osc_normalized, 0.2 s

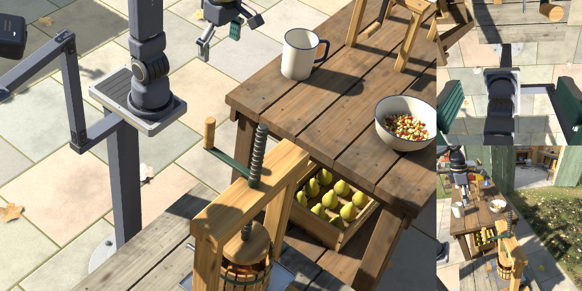R 367 -39 1346, 0 0 -100, 0 -100 0, 96. Camera 1045 -931 2193, -41 56 -72, 76 64 6

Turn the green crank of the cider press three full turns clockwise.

[0.000, 0.000, 0.000, 0.000, 0.000, 0.000, -1.00]
